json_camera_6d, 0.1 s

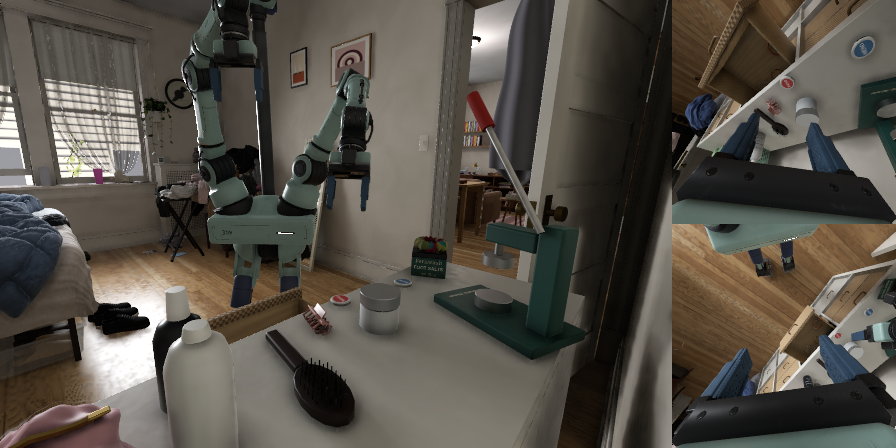R -248 -324 776, -1 98 20, 100 1 0, 94. L 24 -46 696, -10 95 -30, 99 6 -15, 66. Camera 1070, 1 -98 -20
{"right": {"position": [-0.248, -0.324, 0.776], "rotation": [0.001, -0.203, 0.979, 1.000, 0.010, 0.001], "gripper": 0.094}, "left": {"position": [0.024, -0.046, 0.696], "rotation": [0.127, 0.313, 0.941, 0.987, 0.059, -0.153], "gripper": 0.066}}

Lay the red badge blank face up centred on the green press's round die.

{"right": {"position": [-0.248, -0.324, 0.776], "rotation": [0.001, -0.204, 0.979, 1.000, 0.010, 0.001], "gripper": 0.094}, "left": {"position": [0.021, 0.016, 0.686], "rotation": [0.137, 0.400, 0.906, 0.984, 0.055, -0.172], "gripper": 0.066}}
